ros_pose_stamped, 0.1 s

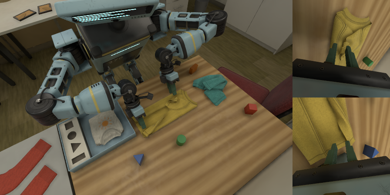R 532 -115 790, 48 0 -88, 88 -2 48, 24. L 461 123 801, 47 0 -88, 88 -1 47, 24. Base. Camera 813 -212 1456, -51 24 -83, 52 85 -6
right_pose: {position: {x: 0.5323, y: -0.1145, z: 0.7904}, orientation: {x: 0.691, y: 0.678, z: 0.178, w: 0.174}}
right_gripper: {position: 0.0236}
left_pose: {position: {x: 0.4605, y: 0.1230, z: 0.8010}, orientation: {x: 0.688, y: 0.684, z: 0.174, w: 0.171}}
left_gripper: {position: 0.0238}
base: {forward: 0.0000, left: 0.0000, turn_left: 0.000}

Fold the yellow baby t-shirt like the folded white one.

right_pose: {position: {x: 0.5207, y: -0.1139, z: 0.7996}, orientation: {x: 0.704, y: 0.671, z: 0.169, w: 0.161}}
right_gripper: {position: 0.0266}
left_pose: {position: {x: 0.4619, y: 0.1219, z: 0.8102}, orientation: {x: 0.702, y: 0.678, z: 0.160, w: 0.150}}
base: {forward: -0.0001, left: 0.0002, turn_left: 0.000}
